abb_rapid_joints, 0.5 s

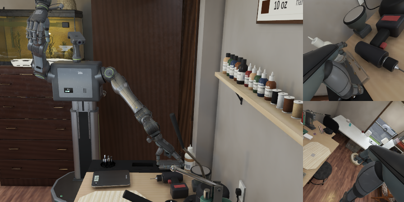R joints 121 10 36 14 -117 24, 711 4 810, 0 0 -100, 100 0 0, 114, tips 18 -13 147, 25 124 148, 5 125 149, -15 125 145, -33 123 122. L joints 30 41 68 8 -90 69, 666 670 69, -2 -8 -100, -21 -97 8, 114, tips 17 -14 149, 32 -171 115, 4 -158 139, -12 -45 69, -25 -45 65. Torso joints 755. Camera 2211 570 902, -96 1 -27, 0 100 1
T_ROB_R: MoveAbsJ [121.2,10.3,36.0,14.2,-116.6,24.0], vmax, fine, tool0;
T_ROB_R: g_MoveTo 114.2;
T_ROB_R: Set_thumb [17.7,-12.7,147.0];
T_ROB_R: Set_index [25.1,124.1,148.4];
T_ROB_R: Set_middle [4.7,124.7,149.1];
T_ROB_R: Set_ring [-14.9,125.1,144.7];
T_ROB_R: Set_little [-33.4,123.0,122.4];
T_ROB_L: MoveAbsJ [29.7,41.1,68.3,7.6,-90.4,68.9], vmax, fine, tool0;
T_ROB_L: g_MoveTo 114.2;
T_ROB_L: Set_thumb [16.5,-13.9,148.6];
T_ROB_L: Set_index [32.0,-170.8,115.4];
T_ROB_L: Set_middle [4.4,-158.3,139.5];
T_ROB_L: Set_ring [-11.9,-45.1,69.4];
T_ROB_L: Set_little [-25.4,-44.7,65.2];
Set_torso [755.0];

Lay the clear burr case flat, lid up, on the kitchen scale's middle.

T_ROB_L: MoveAbsJ [30.6,33.4,78.6,0.4,-101.9,72.3], vmax, fine, tool0;
T_ROB_L: Set_thumb [16.3,-27.2,147.6];
T_ROB_L: Set_index [32.0,-170.8,114.7];
T_ROB_L: Set_middle [5.1,-148.4,144.8];
T_ROB_L: Set_ring [-12.1,-45.1,69.6];
T_ROB_L: Set_little [-24.7,-44.8,65.0];
